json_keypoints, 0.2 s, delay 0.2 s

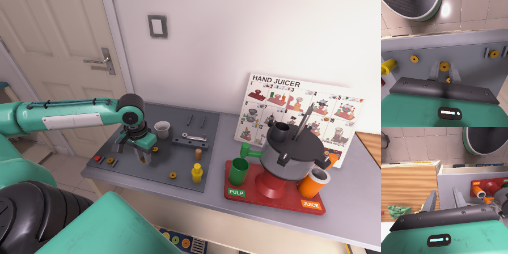R 545 -389 362, 0 0 -100, -50 87 0, 43. L 344 416 87, 0 0 -100, -12 99 0, 25. Base. Head 36 40. Camera 122 51 565, 62 45 -64, 59 -81 0
{"right": {"points": [545.1, -389.4, 481.8, 560.4, -416.5, 361.7, 529.3, -362.2, 361.8]}, "left": {"points": [344.1, 416.4, 206.7, 341.3, 438.4, 86.7, 346.6, 394.3, 86.7]}, "base": [0.0, 0.0, 0.000], "head": [0.630, 0.698]}

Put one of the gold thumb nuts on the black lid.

{"right": {"points": [545.8, -389.4, 481.4, 561.1, -416.5, 361.4, 530.1, -362.3, 361.4]}, "left": {"points": [389.0, 354.6, 279.7, 383.1, 372.8, 159.9, 393.9, 338.0, 159.6]}, "base": [-0.1, 0.1, 0.000], "head": [0.629, 0.698]}
